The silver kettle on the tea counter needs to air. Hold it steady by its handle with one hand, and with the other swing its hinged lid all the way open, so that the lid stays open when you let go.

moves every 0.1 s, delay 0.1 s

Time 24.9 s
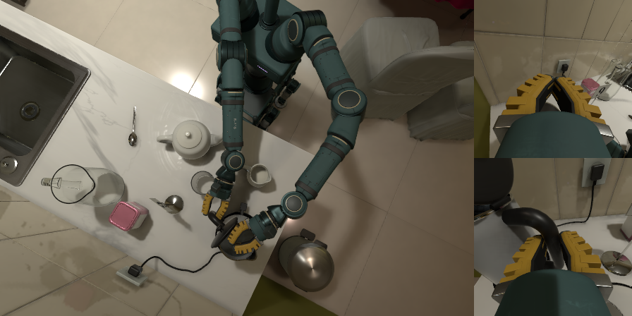C581 R479744242464521409407499536020e496714369 L499702223416508446446500584000e584702321

L502494500
L506491499
R500499501 L511489499
R502500503 L514487501
R503499506 L517487503
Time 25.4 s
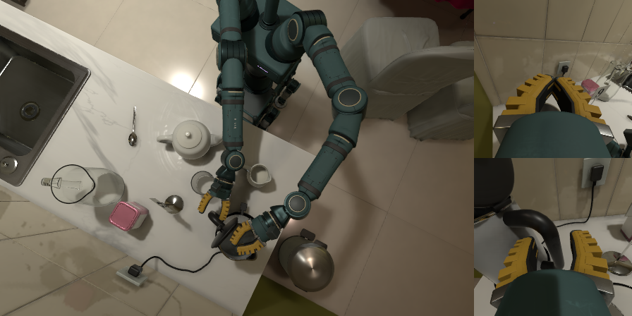C581 R479743242465520409407500536052e496713369 L502697223416508446446500584000e585699323

R504497513 L518486505
R503495519 L518487507
R503493525 L518487509
R500491528500500500535 L518487510500500500540
R496489529 L516488510500500500540
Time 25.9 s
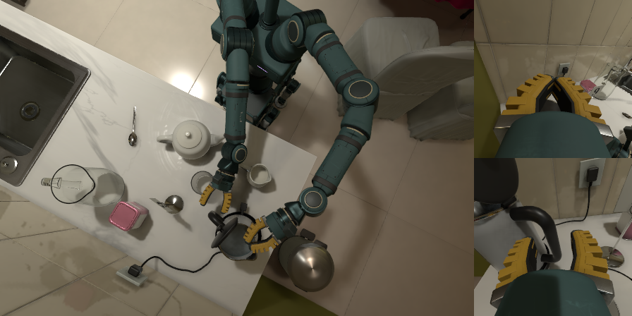C581 R481741251465520409407500536052e501696375 L511691226416508446446500584000e593694327

R491489528 L515489510500500500540
R488489525e495470515 L513490510500500500540
R486490521 L511492508500500500540
R488492515 L508494506500500500540
R490495509e488489507 L505497503500500500536
